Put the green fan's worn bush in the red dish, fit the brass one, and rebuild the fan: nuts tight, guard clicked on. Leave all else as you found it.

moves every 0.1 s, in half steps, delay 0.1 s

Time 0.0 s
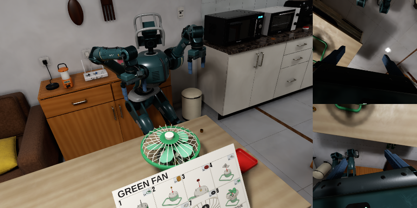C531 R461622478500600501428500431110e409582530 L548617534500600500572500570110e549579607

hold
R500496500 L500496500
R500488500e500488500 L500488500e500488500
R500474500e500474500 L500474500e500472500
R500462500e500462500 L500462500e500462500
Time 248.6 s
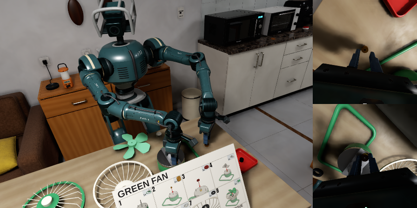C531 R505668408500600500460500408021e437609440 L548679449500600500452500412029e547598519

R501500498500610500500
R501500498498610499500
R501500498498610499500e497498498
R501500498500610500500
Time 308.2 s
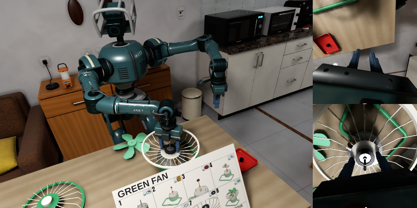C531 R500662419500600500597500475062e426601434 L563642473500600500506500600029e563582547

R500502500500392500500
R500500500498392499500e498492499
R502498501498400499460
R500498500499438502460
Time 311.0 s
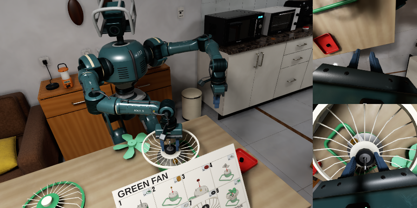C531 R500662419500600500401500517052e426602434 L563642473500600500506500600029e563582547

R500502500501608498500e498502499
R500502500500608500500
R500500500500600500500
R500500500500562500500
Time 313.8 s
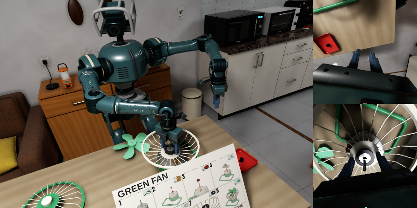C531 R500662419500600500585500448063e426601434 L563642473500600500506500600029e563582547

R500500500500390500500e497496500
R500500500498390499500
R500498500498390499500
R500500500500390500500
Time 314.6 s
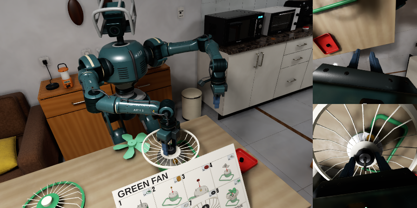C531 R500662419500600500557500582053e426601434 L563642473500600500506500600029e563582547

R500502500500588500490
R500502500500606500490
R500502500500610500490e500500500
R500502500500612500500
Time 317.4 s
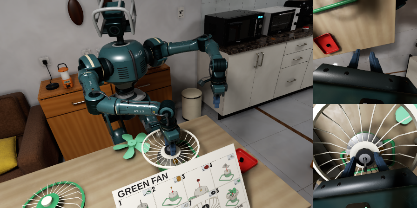C531 R500662419500600500468500595052e426603434 L563642473500600500506500600029e563582547

hold
R500502500498456499511
R500502500498414499500
R500500500498400499500
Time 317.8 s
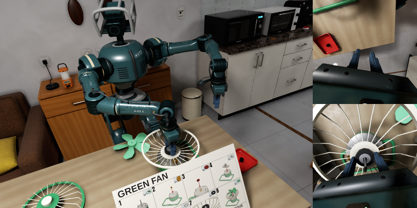C531 R500663419500600500458500591057e426603434 L563642473500600500506500600029e563582547

R501498498500398500500e497492500
R501498498500398500500
R500498500500398500500
R500500500500398500500
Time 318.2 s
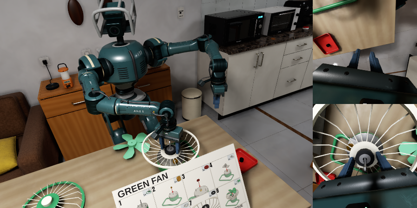C531 R500663419500600500407500537063e426602434 L563642473500600500506500600029e563582547

R500500500498398499500e498494499
R500500500498398499500
R500500500500400500500
R500500500500400500500
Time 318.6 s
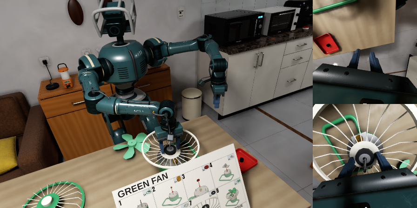C531 R500663419501600500407500463063e426602434 L563642473500600500506500600029e563582547

R500500500499398502500
R500500500499398502500e504492501
R502500501500398500500
R500500500500398500500
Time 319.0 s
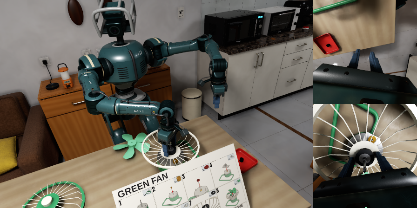C531 R500663419500600500458500409063e426602434 L563642473500600500506500600029e563582547

R498500499500398500500
R500500500500398500500
R500500500500398500500e500494500
R500500500498398499500
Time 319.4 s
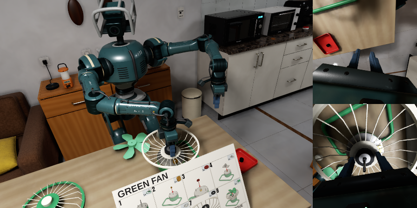C531 R500663419500600500542500409063e426602434 L563642473500600500506500600029e563582547

R501498498498406499460
R500500500500444500460
R500500500500490500460
R500500500500540500460
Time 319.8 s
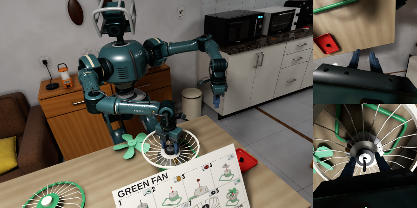C531 R500663419500600500582500443051e426602434 L563642473500600500506500600029e563582547

R500500500500578500490e503494500
R500500500500596500490
R500500500500598500490
R502502501500598500500
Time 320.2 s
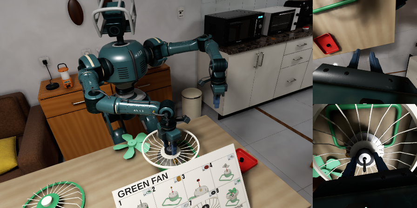C531 R500663419500600500546500411049e426601434 L563642473500600500506500600029e563582547

R502502501501598498500
R500500500501600498500e501496498
R501500498501600498500
R501500498501598498500
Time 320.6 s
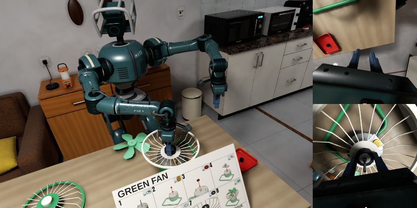C531 R500663419500600500475500403049e426602434 L563642473500600500506500600029e563582547

R501500498501598498500
R501502498501598498500
R501502498501598498500e500500500
R501502498501600498500
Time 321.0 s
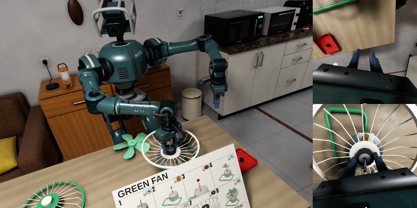C531 R500663419500600500416499445049e426603434 L563642473500600500506500600029e563582547

R501502498501600498500
R500502497501598498500e497498498
R500500497501592498500
R500500497501558498500
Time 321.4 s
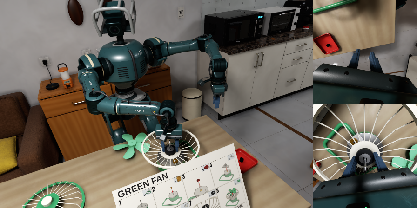C531 R500663419499600500401499516049e427602434 L563642473500600500506500600029e563582547

R498500499500522497500
hold
hold
R498500499500544497500
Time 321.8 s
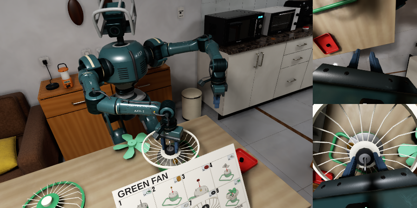C531 R500663419499600500409499541049e427602434 L563642473500600500506500600029e563582547

R498500499500582497500
R498500499500562497500
R498500499498524499500
hold
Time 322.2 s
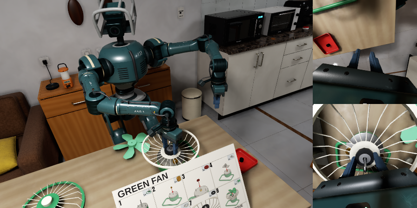C531 R500663419499600500432499573049e427603434 L563642473500600500506500600029e563582547

hold
R498500499500518497500
R498500499498532499500
R500500500498526499500
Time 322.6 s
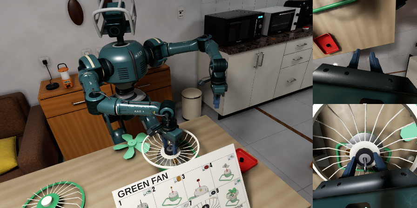C531 R500663419499600500435499576049e426603434 L563642473500600500506500600029e563582547

hold
hold
R500500500500506497514
hold
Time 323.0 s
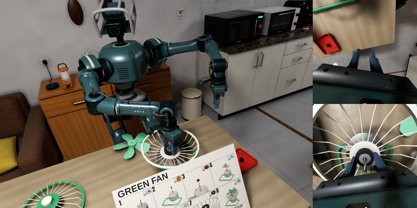C531 R500663419499600500442500582049e426603434 L563642473500600500506500600029e563582547

hold
R501500498500504500500
R501496498500500500500
R502466501500484500500
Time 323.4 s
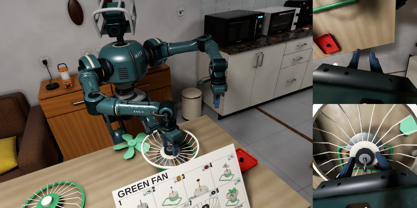C531 R500663419500600500445500583063e426603434 L563642473500600500506500600029e563582547

R500434500500470500500e497462498
R500420500500464500500e500452497
R493426505500462500500
R467450525500462500500
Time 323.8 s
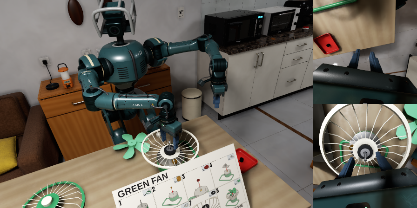C531 R500651419500600500430500572063e426597433 L563642473500600500506500600029e563582547

R437476548500462500500
R422496561500462500500
R418508563499462502500
R418520563500462503500e422506490
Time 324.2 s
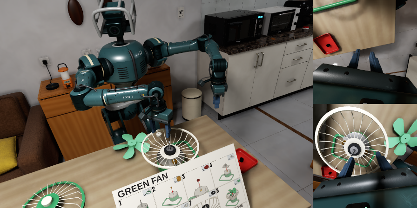C531 R487645430501600500411501546063e409595429 L563642473500600500506500600029e563582547

R421526562502462501500
R421532562502464501500
R422536561502464501500
R426544559502462501500
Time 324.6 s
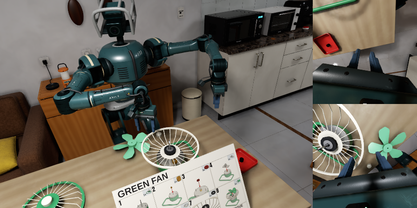C531 R472649441500600499403501522063e397597428 L563642473500600500506500600029e563582547

R428552556502462501497
R435564551500462500500
R443572544500462500500e457522510
R457584532502462501500
